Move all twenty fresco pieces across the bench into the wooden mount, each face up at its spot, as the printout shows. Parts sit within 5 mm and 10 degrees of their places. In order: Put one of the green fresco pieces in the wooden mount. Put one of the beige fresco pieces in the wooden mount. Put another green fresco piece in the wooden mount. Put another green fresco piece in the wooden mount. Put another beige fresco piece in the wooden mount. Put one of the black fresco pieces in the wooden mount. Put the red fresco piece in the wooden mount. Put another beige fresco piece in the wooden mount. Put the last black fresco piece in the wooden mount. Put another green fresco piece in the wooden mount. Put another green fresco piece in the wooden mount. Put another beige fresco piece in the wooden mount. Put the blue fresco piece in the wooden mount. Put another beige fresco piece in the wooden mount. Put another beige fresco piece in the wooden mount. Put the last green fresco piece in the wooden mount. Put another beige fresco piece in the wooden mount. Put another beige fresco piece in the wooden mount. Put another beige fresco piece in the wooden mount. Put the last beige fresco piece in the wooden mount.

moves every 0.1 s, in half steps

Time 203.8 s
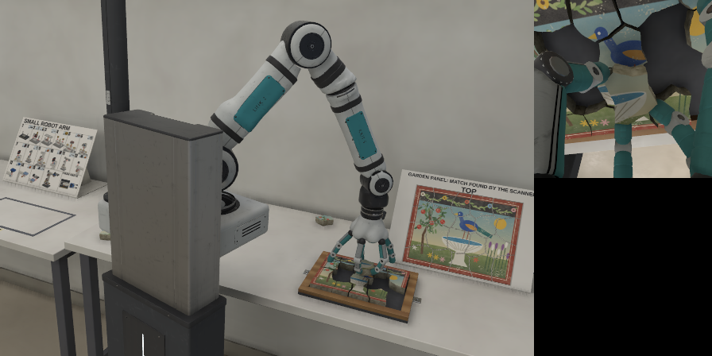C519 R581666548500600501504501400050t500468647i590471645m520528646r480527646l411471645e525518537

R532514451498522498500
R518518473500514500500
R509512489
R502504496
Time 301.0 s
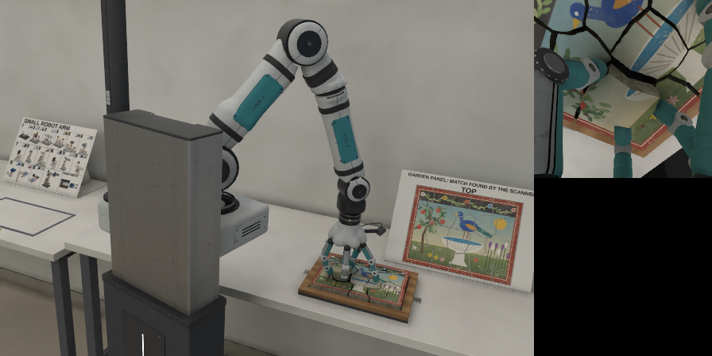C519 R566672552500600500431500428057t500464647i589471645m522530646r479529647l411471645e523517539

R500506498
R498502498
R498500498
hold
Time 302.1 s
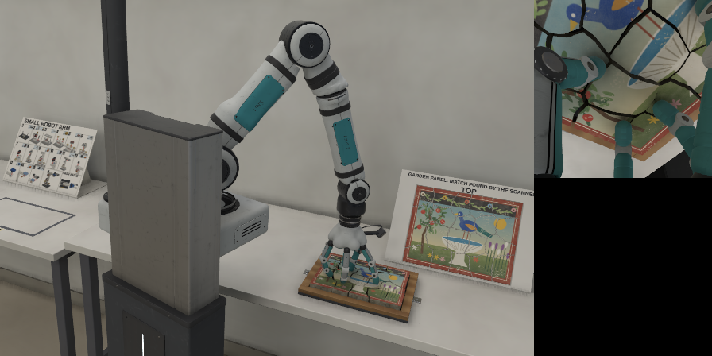C519 R566673552500600500431500428060t500462647i589471645m523531647r478531647l411471645e524518540

Rt500497500i506498497m502502500r498502500l494498497
Ri515495492r498502500l488496493
Ri514495492l487495492
Ri513496491m500501500r499501500l487496492
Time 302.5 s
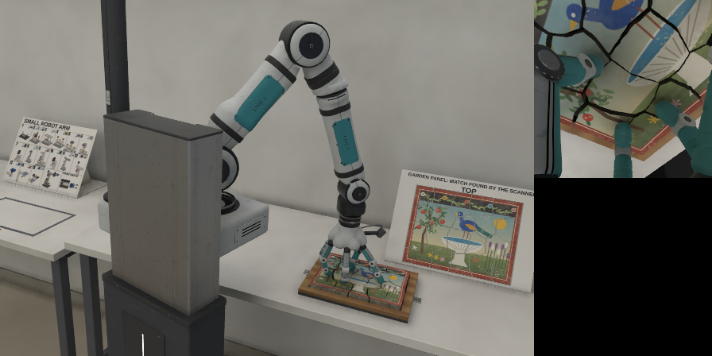C519 R566673551500600500431500428065t500459647i602467638m524533647r476533647l399467638e524518540

Ri511497491l490497493
Ri509497493l492497493
Rl494498495
Ri503499498l495498496
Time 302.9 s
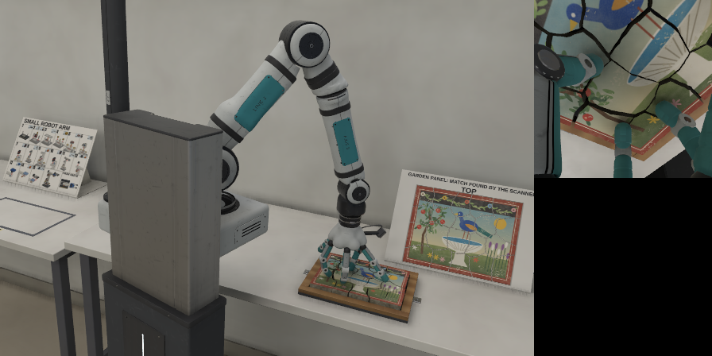C519 R566673551500600500431500428066t500459647i613463629m524533647r476533647l388464630e524518540

hold
R500496500t500498500m501501500r499501500
R500476500t500495500i501500499m503504500r497504500
R502450500t500492500m505507500r495506500
R518426503t500490500m506508500r494508500
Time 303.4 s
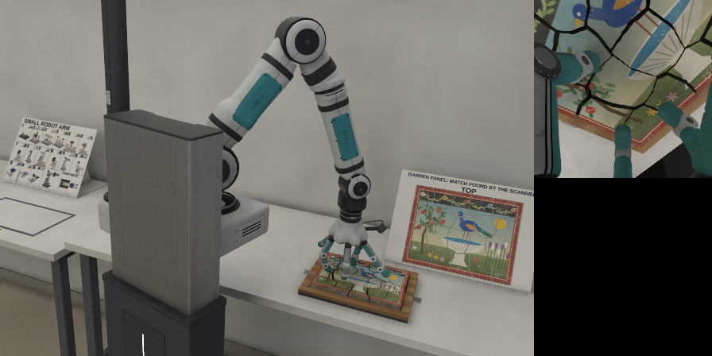C519 R566668552500600500431500428074t500455647i611464631m526536647r473536647l387463629e520515539

R541410509t500489500i502499498m507509500r493509500
R561408513t500489500m507509500r493510500
R571414517t500491500m506508500
R575426516i501500499r497505500
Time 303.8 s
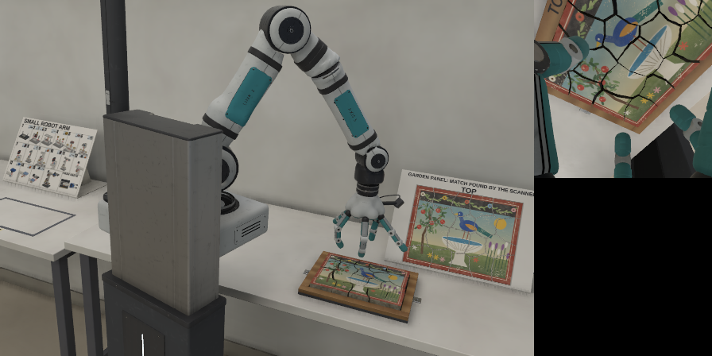C519 R578649555500600501431501428100t500441647i613463629m534547647r466547647l387463629e512510536

R571436515
R555452512
R537468507
R518484503
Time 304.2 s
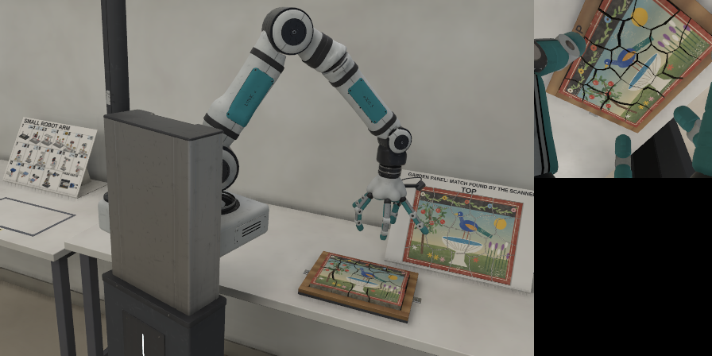C519 R590638558500600500431500428105t500439647i611464631m536549647r465549647l387463629e514511537

hold
hold
hold
hold
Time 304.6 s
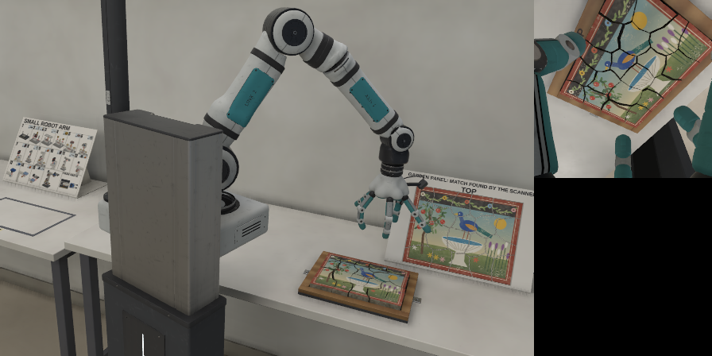C519 R591638558500600500431500428105t500439647i611464631m536549647r465549647l387463629e514512537

hold
hold
hold
hold
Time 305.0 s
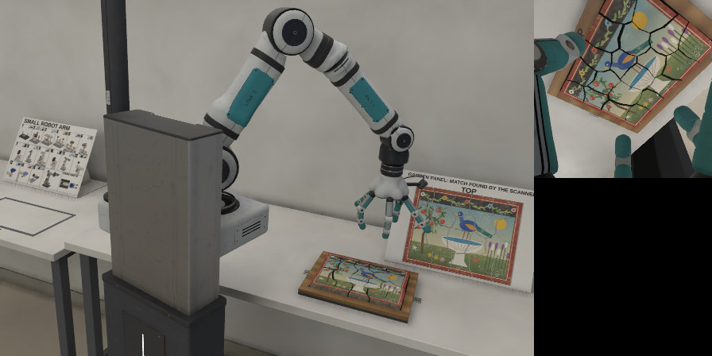C519 R591638558500600500431500428105t500439647i611464631m536549647r465549647l387463629e514512537

done
